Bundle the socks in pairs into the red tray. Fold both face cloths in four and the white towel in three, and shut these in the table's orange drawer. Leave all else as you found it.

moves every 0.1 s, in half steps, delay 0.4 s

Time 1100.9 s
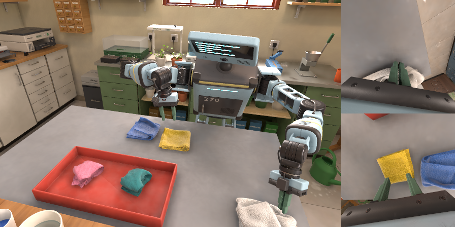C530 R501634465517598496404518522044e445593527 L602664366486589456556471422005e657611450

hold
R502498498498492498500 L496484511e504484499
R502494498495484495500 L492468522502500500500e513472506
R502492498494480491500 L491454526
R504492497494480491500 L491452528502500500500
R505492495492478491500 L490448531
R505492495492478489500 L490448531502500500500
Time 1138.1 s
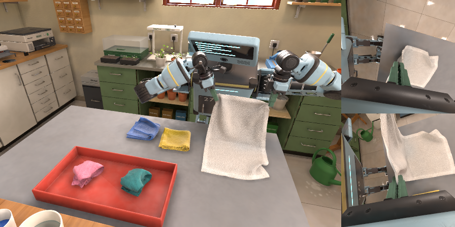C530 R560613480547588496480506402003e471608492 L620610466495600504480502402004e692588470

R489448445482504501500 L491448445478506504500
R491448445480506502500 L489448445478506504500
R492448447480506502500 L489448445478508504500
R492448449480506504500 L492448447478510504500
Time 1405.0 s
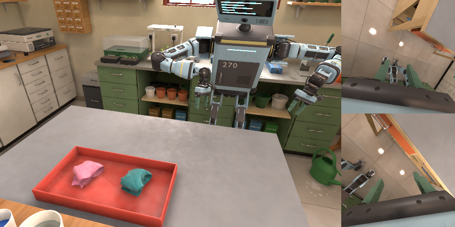C530 R551658541495597476433479429081e483596583 L683649517463593495407463505046e759578569

done
